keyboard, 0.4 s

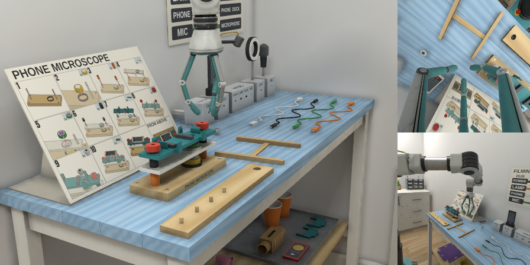R 15 300 1236, 0 100 0, -43 0 -90, 36, tips 0 -25 199, 21 12 199, -21 12 200. Base. Camera 412, -1 28 96, 100 3 0

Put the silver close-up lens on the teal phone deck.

> d13 f21 w82
